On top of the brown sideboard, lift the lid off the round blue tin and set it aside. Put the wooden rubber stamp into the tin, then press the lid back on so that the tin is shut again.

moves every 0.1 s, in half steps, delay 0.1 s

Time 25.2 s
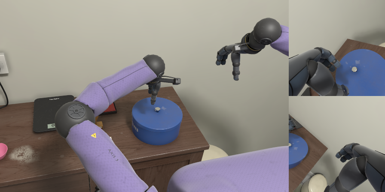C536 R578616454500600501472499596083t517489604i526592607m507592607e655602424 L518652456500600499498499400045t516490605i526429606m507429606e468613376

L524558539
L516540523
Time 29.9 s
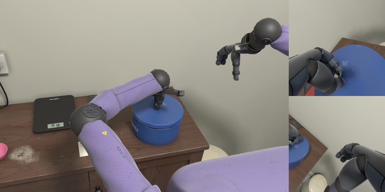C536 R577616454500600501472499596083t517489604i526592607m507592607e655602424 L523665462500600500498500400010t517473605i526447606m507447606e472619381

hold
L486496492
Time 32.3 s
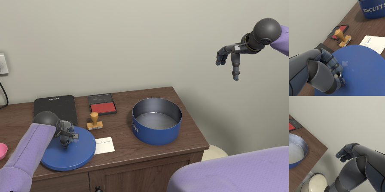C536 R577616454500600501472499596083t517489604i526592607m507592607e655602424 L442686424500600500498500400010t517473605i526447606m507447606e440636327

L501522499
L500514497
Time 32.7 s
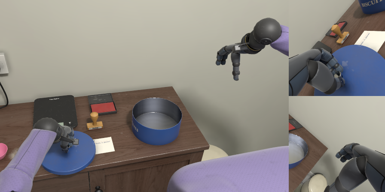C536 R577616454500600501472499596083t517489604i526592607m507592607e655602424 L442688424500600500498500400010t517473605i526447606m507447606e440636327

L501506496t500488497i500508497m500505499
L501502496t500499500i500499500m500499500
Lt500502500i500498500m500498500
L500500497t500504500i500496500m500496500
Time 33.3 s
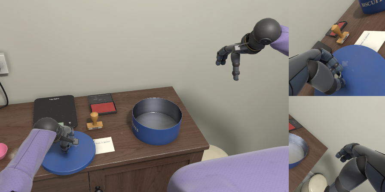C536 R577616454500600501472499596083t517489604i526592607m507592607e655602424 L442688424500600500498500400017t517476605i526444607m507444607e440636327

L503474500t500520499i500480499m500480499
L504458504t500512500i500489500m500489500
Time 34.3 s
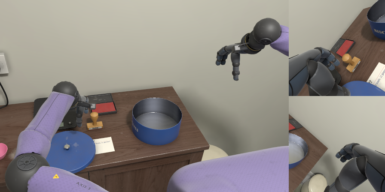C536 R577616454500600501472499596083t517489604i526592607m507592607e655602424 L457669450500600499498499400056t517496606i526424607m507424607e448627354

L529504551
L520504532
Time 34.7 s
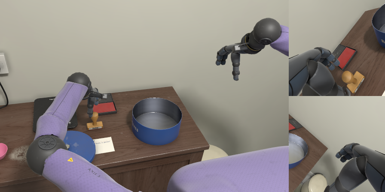C536 R577616454500600501472499596083t517489604i526592607m507592607e655602424 L461670458500600499498499400056t517496606i526424607m507424607e452628362

hold
hold
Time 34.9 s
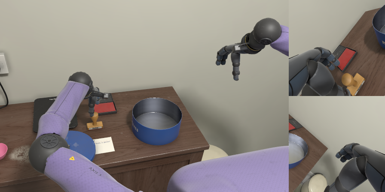C536 R577616454500600501472499596083t517489604i526592607m507592607e655602424 L461670459500600500498500400056t517496606i526424607m507424607e452628362

L503518497t500495500i500505500m500505500
L506534497
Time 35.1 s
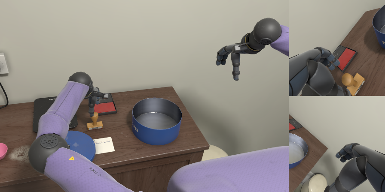C536 R578616454500600501472499596083t517489604i526592607m507592607e655602424 L462671459500600500498500400054t517495606i526425607m507425607e452628362

L503538497t500495500i500505500m500505500
L503530497t500499500i500501500m500501500e500506503
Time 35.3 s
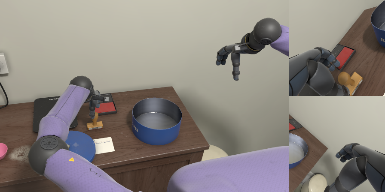C536 R577616454500600501472499596083t517489604i526592607m507592607e655602424 L462676459500600500498500400047t517491606i526428607m507428607e452630362

L501524499t500493500i500505500m500503500e501502501
L501518499t500498500i500502500
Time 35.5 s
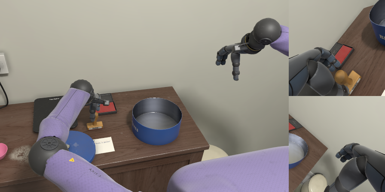C536 R577616454500600501472499596083t517489604i526592607m507592607e655602424 L462678459500600500498500400045t517490606i526429607m507429607e452630362

L500512497t500491499i500507499m500504499
L500508497t500501500i500501500m500501500
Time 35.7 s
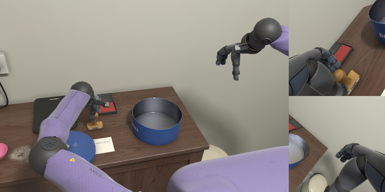C536 R577616454500600501472499596083t517489604i526592607m507592607e655602424 L462680458500600500498500400039t517487605i526432606m507432606e452631362

hold
Li500498500m500498500
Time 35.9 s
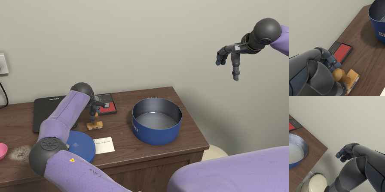C536 R577616454500600501472499596083t517489604i526592607m507592607e655602424 L462680458500600500498500400040t517488606i526432607m507432607e452631362

L501500499i500499500m500499500
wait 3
Lt500488500i500512500m500512500
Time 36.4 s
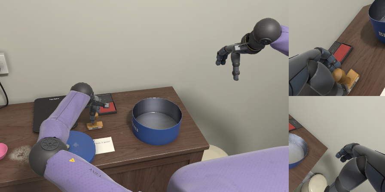C536 R577616454500600501472499596083t517489604i526592607m507592607e655602424 L462680458500600500498500400041t517488606i526432606m507432606e452631362

hold
Lt500488500i500511500m500511500
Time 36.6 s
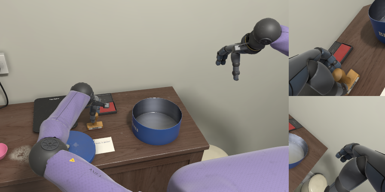C536 R577616454500600501472499596083t517489604i526592607m507592607e655602424 L462680458500600500498500400026t517481606i526439607m507439607e452631362

Lt500498499i500501499m500500499
Lt501493498i500503498m500500499
Lt501488496i500506497m500502498
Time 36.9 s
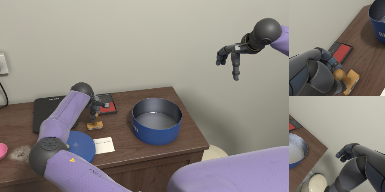C536 R577616454500600501472499596083t517489604i526592607m507592607e655602424 L462680458500600500498500400026t517481606i526439607m507439607e452631362

Lm500503499
Lt501489498i500509498m500505499
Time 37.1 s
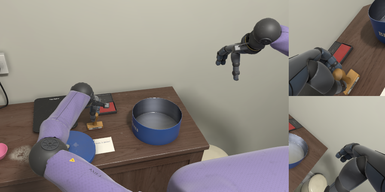C536 R577616454500600501472499596083t517489604i526592607m507592607e655602424 L462680458500600500498500400024t517479605i526439606m507439606e452631362

Lm500506499
hold
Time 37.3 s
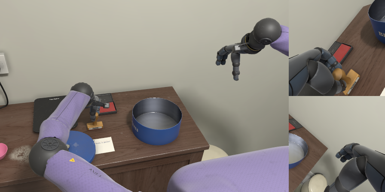C536 R577616454500600501472499596083t517489604i526592607m507592607e655602424 L462680458500600500498500400024t517480605i526440606m507440606e452631362

Lm500505499
L501498499
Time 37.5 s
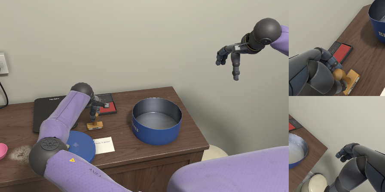C536 R577616454500600501472499596083t517489604i526592607m507592607e655602424 L462680458500600500498500400024t517480606i526440607m507440607e452631362

L501494499
L501482499
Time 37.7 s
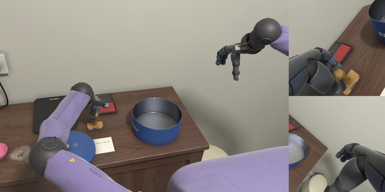C536 R577616454500600501472499596083t517489604i526592607m507592607e655602424 L462679459500600500498500400024t517480606i526440607m507440607e452631362

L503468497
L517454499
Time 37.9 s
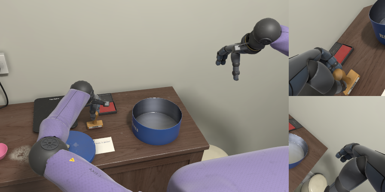C536 R577616454500600501472499596083t517489604i526592607m507592607e655602424 L462676458500600500498500400024t517480606i526440607m507440607e452629362

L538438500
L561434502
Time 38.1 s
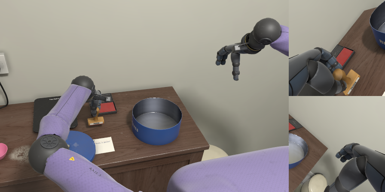C536 R577616454500600501472499596083t517489604i526592607m507592607e655602424 L466670459500600500498500400024t517480606i526440607m507440607e453627362

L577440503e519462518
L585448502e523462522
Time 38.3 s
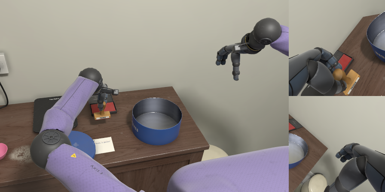C536 R577616454500600501472499596083t517489604i526592607m507592607e655602424 L474663459500600500498500400015t518475605i526444606m507444606e454623364

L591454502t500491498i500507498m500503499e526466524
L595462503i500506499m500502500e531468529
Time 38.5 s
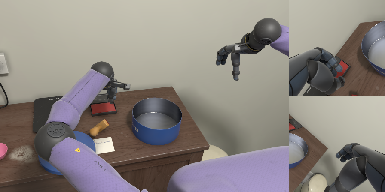C536 R577616454500600501472499596083t517489604i526592607m507592607e655602424 L484657460500600500498500400007t518469603i526447605m507447605e457619366

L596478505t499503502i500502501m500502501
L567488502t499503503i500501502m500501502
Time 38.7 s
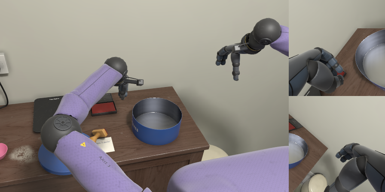C536 R577616454500600501472499596083t517489604i526592607m507592607e655602424 L494654460500600500498500400003t517468603i526449605m507449605e461616369

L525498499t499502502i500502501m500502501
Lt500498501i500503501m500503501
